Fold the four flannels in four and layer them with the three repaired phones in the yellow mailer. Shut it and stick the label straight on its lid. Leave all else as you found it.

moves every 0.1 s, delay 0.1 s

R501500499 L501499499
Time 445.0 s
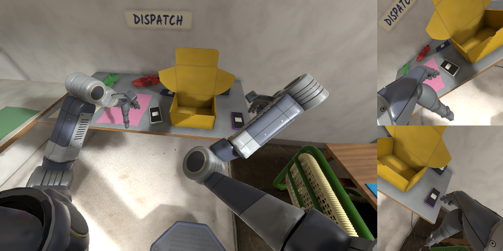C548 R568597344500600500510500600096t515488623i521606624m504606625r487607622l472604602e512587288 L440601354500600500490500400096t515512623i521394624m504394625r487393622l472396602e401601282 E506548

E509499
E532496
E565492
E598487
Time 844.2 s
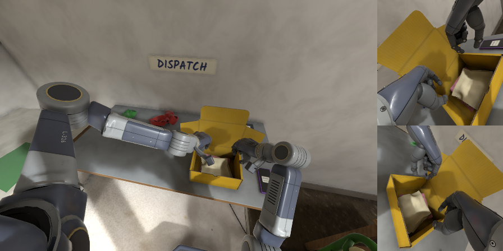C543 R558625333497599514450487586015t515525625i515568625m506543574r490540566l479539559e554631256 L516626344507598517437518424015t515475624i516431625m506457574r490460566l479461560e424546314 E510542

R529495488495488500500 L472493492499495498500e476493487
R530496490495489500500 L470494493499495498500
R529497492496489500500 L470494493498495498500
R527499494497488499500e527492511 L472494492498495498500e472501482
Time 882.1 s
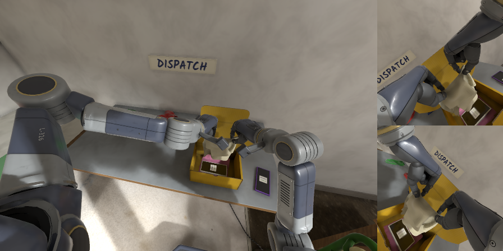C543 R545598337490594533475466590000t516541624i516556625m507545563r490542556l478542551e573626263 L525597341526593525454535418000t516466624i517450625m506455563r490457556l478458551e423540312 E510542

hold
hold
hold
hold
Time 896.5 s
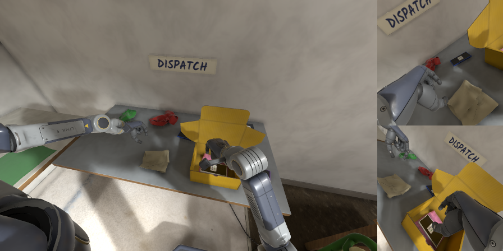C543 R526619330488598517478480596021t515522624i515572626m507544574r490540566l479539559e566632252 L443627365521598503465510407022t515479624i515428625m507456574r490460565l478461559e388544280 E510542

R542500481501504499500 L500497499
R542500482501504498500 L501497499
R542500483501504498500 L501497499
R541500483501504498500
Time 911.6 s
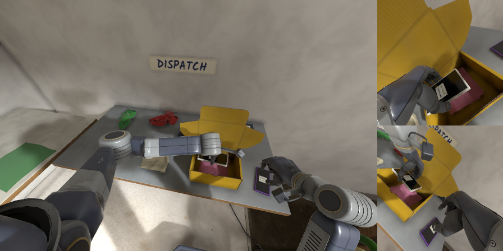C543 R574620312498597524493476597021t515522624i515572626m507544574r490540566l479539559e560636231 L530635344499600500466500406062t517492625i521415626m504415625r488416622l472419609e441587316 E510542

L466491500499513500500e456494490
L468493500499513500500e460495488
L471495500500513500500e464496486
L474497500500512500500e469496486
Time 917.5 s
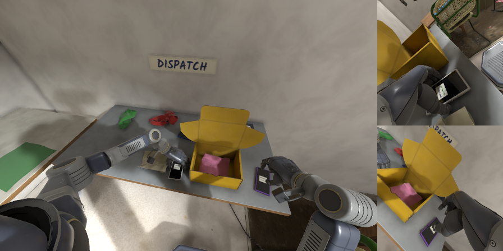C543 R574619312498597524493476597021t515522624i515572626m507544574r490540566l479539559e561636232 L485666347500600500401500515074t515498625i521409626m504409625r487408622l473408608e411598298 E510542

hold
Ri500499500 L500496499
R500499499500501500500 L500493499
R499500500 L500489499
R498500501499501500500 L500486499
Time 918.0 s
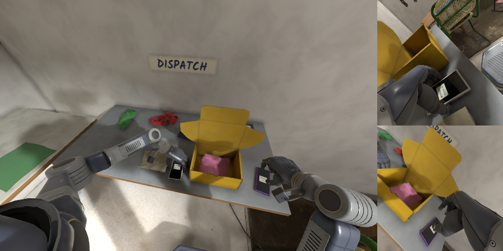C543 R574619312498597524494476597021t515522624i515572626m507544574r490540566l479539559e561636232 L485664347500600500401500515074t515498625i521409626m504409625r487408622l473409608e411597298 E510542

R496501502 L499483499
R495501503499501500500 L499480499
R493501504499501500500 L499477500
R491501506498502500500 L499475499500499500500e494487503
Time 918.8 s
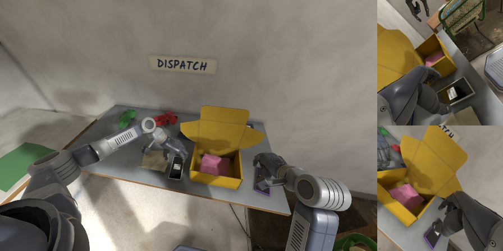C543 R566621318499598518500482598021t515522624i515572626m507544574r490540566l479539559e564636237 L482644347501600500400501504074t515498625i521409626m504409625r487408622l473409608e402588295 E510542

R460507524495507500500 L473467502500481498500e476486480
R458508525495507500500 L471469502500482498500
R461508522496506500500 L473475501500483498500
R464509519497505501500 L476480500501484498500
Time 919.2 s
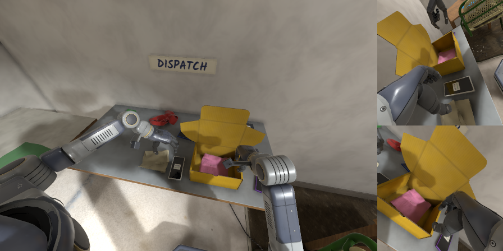C543 R548625328501600510510490599021t515522624i515572626m507544574r490540566l479539559e566633250 L471630348505600501403505476074t515498625i521409626m504409625r487408622l473409608e392583285 E510542

R466510518497505501500 L477482499501485498500
R467511517497505501500 L477484498501485497500e486494476
R468512516497504501500 L478486497501486497500
R470514515497504501500 L480488496501486497500
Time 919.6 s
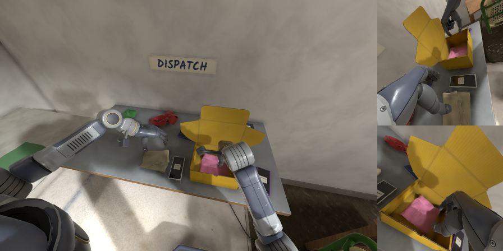C543 R535629335501600505517495598021t515522624i515572626m507544574r490540566l479539559e565630258 L462623349508600504410509457074t515498625i521409626m504409625r487408622l473409608e387582277 E510542

R476515512497504501500 L483491497502486497500
R483516509498504501500 L487494498502487498500
R489518506499503501500 L491496499501491499500
R494520504 L494498499500496500500
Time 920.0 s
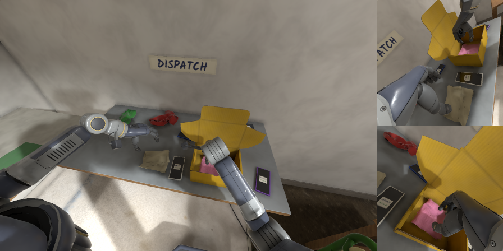C543 R523637342500600500523500597021t515522624i515572626m507544574r490540566l479539559e560627265 L453620348511599508423514438074t515498625i521409626m504409625r487408622l473409608e383582265 E510542

R497522502500501500500 L496499500500498500500
R497523501 L497500500
R498521500 L498500499500499500500
R499518500500501501500 L499499499
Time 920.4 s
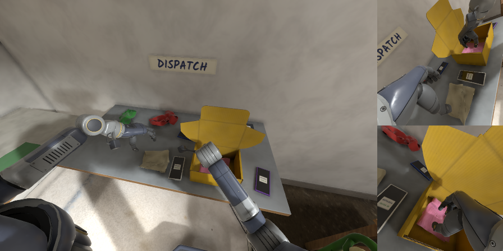C543 R521646343500600500525500597021t515522624i515572626m507544574r490540566l479539559e560629262 L451619348511599509425514436074t515498625i521409626m504409625r487408622l473409608e383582265 E510542

R500515499
R500511499 L501499499500499500500
R501505499
R501501499
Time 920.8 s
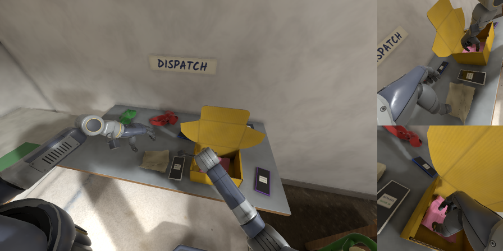C543 R520653343499600499526501597021t515522624i515572626m507544574r490540566l479539559e560630260 L451619348511599509426514435074t515498625i521409626m504409625r487408622l473409608e383582264 E510542

hold
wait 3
L502499498
hold
hold
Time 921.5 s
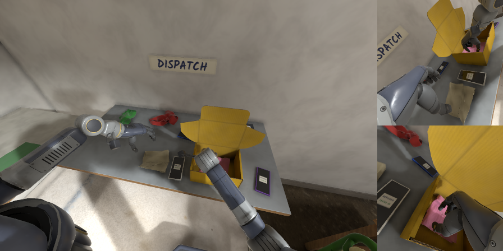C543 R521653343499600499526501597021t515522624i515572626m507544574r490540566l479539559e560630259 L451619348511599509426514434074t515498625i521409626m504409625r487408622l473409608e383582264 E510542

hold
R501494499e503498505 L501500499500501500500t500502500i500497500m500497500r500498500l499496498
R501488499 Le500497503
R502481498 L502500499500502501500
R503477497500499500500 L503500499500503501500
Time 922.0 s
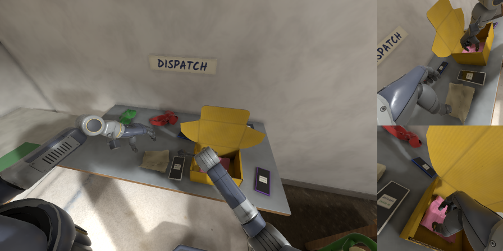C543 R521651343499600500526501597021t515522624i515572626m507544574r490540566l479539559e561629261 L451619348511599508425514435078t515499625i521407626m504407626r487407622l473408608e383582264 E510542

R504474497 L505501498500503501500
R506473496501499500500 L506502498500504501500
R509475494501498500500 L508503498499507501500
R513477492502497499500 L511504498499510501500
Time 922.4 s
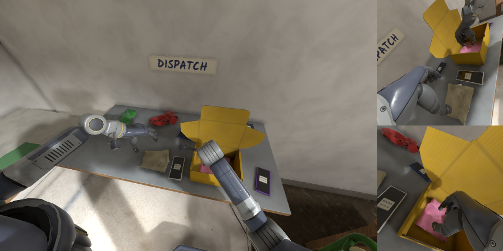C543 R522640342499600500524500597021t515522624i515572626m507544574r490540566l479539559e561628264 L453620348510599508422512439079t515500625i521406626m504406625r487406622l473408608e383581266 E510542

R521479488503496499500 L517507498499513502500
R530481483503495499500 L522509499499515503500
R537483480503495499500 L526512499499516503500e512500527
R539485478504495500500 L527514499499516503500
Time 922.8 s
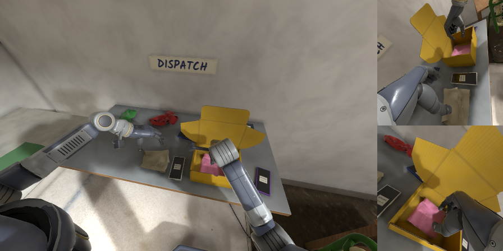C543 R531630337501600504518496598021t515522624i515572626m507544574r490540566l479539559e564629261 L459624348508600504411509455079t515500625i521406626m504406625r487406622l473408608e386583274 E510542

R538488478504494500500 L527516499499516503500
R537489478504494499500 L527517499499517502500
R537490476504494499500 L527520498500517502500
R538491474505494499500 L528523497500517502500e522507525
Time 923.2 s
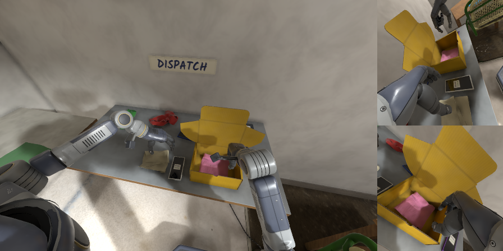C543 R547625329500599511510489599021t515522624i515572626m507544574r490540566l479539559e566633248 L471631348504600500402504478079t515500625i521406626m504406625r487406622l473408608e393585286 E510542

R536492474505493500500 L527526497500517502500e524507525
R534494476505493500500 L525527497500517502500e524509521
R529495481504494499500 L518526498501515502500e521509516
R523496485504495499500 L510525498501511501500e517509511
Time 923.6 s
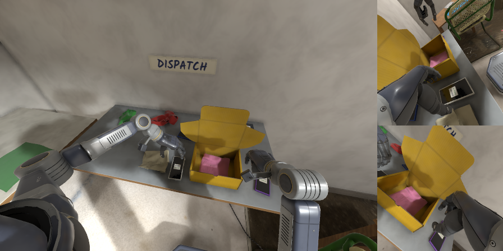C542 R563621318499598518500482598021t515522624i515572626m507544574r490540566l479539559e563636236 L482642347501600499400501505079t515500625i521406626m504406625r487406622l473408608e403588296 E510542

R518497487503497500500 L505525498500506500500
R515497489502498500500 L503523498
R512497492 L502521499
R508498495501499500500 L501518499
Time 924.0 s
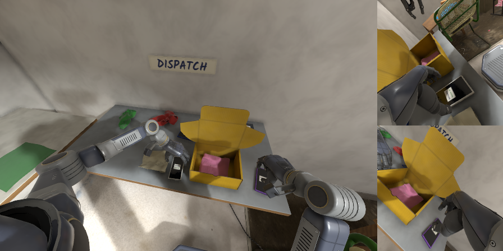C543 R572620313499597523494477597021t515522624i515572626m507544574r490540566l479539559e561636232 L485654347500600499401500516079t515500625i521406626m504406625r487406622l473408608e408593299 E510542

R505499497 L500513499
R503500497501499500500 L500509499
L500505499
hold
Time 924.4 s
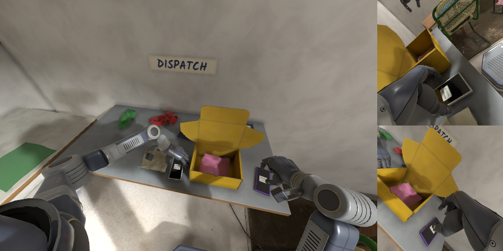C543 R574619312498597524493476597021t515522624i515572626m507544574r490540566l479539559e560636231 L486660347500600499401500516079t515500625i521406626m504406625r487406622l473408608e410596298 E510542

hold
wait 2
L500499500
R499500500 L499499500
hold
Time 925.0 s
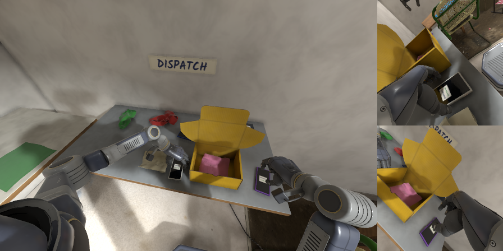C542 R574619312498597525493475597021t515522624i515572626m507544574r490540566l479539559e560636231 L485661347500600500401500515079t515500625i521406626m504406625r487406622l473408608e410596298 E510542

R500500499
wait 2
L500501499
L500504498
L501506498500499500500
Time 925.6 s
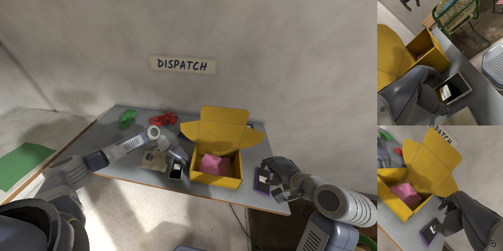C542 R574620312498597525493475597021t515522624i515572626m507544574r490540566l479539559e560636231 L485661347500600500401500515079t515500625i521406626m504406625r487406622l473408608e410597298 E510542

L501507498
L500507498e501500501
L500506498
L500505499
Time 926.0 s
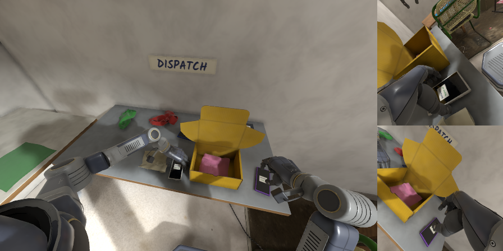C542 R574619312498597525493475597021t515522624i515572626m507544574r490540566l479539559e560636231 L485664346500600499401500515079t515500625i521406626m504406625r487406622l473408608e411597297 E510542

L500505499500499500500
hold
L500500499
hold
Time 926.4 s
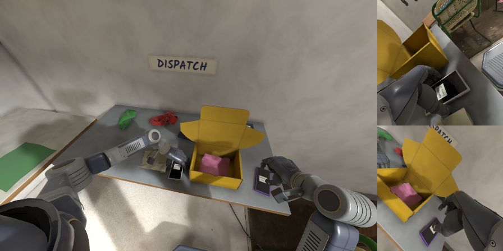C542 R574619312498597525493475597021t515522624i515572626m507544574r490540566l479539559e560636231 L486666346500600499401500514079t515500625i521406626m504406625r487406622l473408608e411598297 E510542

hold
Lt500496500i500504500m500505500r500504500l499506501
Ll499506501
Lt500496500i500504500m500505500r500504500l500504500
Lt500496500i500504500m500505500r500504500l500499499
Lt500496500i500504500m500505500r500505500l499497498
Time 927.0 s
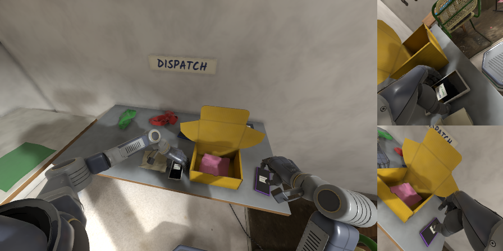C543 R574619312498597525493475597021t515522624i515572626m507544574r490540566l479539559e560636231 L486666346500600499401500514070t515496625i521410626m504411626r487410622l473417611e411598297 E510542

Lt500496500i500504500m500505500l499495498
Lt500501500i500504500m500505500r500505500l499492498
Li500504500m500500499r500505500
Lt500496500i500501500m500501500
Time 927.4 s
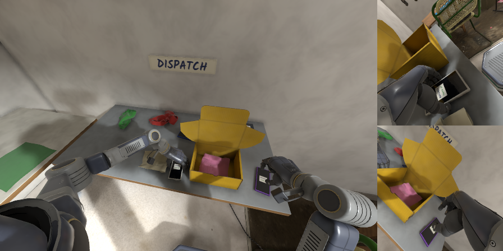C543 R574619312498597525493475597021t515522624i515572626m507544574r490540566l479539559e560636231 L486666346500600499401500514066t515497624i521415626m504415626r487416622l473412610e411598297 E510542

Lt500483500i500504500m500502500
Lt501473498i499509500m500506500l500501500
Lt501471497i499512499m500507499r500503499
Li500513499m500509498
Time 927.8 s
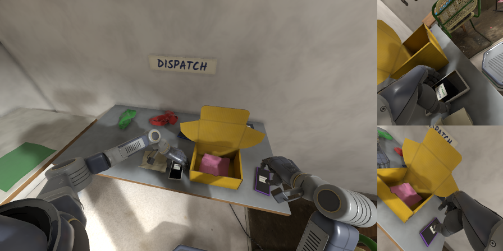C542 R574619312498597525493475597021t515522624i515572626m507544574r490540566l479539559e560636231 L486666346500600499401500514063t516492625i521415626m504415626r487416622l473411609e411598297 E510542

Li500514499l500502500
Lt500473497
hold
hold
Lt499473496l500501500
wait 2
L500495499l500501500
L499491499
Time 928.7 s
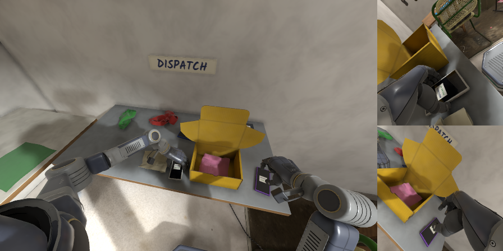C543 R574619312498597525493475597021t515522624i515572626m507544574r490540566l479539559e560636231 L486666346500600499401500514062t516492625i521415626m504415625r487416621l473414609e411598297 E510542

L499488499
L499488499
L500487499t499474497r501504500l500501500
L500489499
